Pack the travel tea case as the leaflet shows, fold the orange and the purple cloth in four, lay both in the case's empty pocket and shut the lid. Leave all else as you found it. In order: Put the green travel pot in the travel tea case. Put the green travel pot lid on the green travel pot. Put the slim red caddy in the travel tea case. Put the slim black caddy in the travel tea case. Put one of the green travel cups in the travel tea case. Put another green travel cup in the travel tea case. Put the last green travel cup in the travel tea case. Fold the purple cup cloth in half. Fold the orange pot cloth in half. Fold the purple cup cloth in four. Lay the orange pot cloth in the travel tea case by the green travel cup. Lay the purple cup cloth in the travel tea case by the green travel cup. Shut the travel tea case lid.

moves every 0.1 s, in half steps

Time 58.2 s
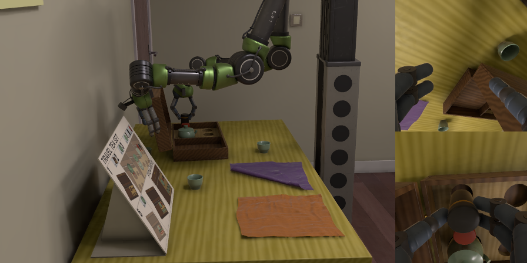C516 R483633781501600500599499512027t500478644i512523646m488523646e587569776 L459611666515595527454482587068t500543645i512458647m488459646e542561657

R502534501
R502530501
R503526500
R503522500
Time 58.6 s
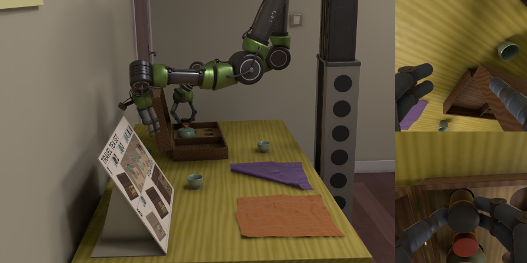C516 R483638781501600500599500512027t500478644i512523646m488523646e586569776 L459611666515595527454482587068t500543645i512458647m488459646e542561657

R503516500
hold
Rt500510497m500489497
hold
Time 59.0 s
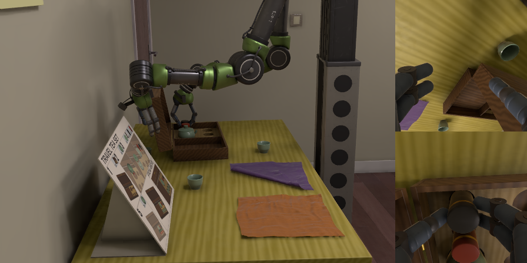C516 R483640781500600500599500512027t500478645i512523646m488523646e586569776 L459611666515595527454482587068t500543645i512458647m488459646e542561657

hold
Rt500505499i500495499m500495499
Rt500501500i500500501m500501500
Rt500499500i500502500m500502500
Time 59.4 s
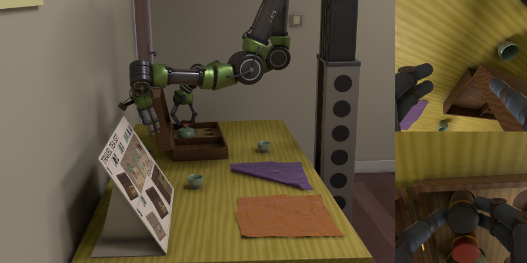C516 R483640781500600500599500512029t500477645i512523647m488523646e586569776 L459611666515595527454482587068t500543645i512458647m488459646e542561657

Rt500498500i500503500m500503500
Rt500497500i500504500m500503500
Ri500503500m500503500
Rt500498500
Rt500498500
